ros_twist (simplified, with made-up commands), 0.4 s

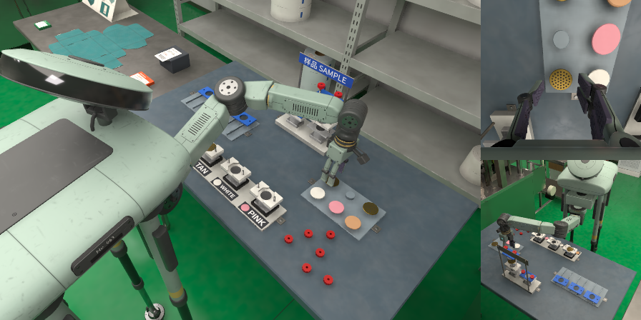R 657 -360 59, 0 0 -100, -98 20 0, 60. Base. Camera -110 -538 899, 55 40 -73, 59 -81 0

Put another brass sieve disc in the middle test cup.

twist: {linear: {x: 0.000, y: 0.003, z: -0.053}, angular: {x: 0.00, y: 0.00, z: 0.00}}
gripper: {position: 0.060}
cmd_vel: {linear: {x: 0.000, y: 0.000}, angular: {z: 0.000}}
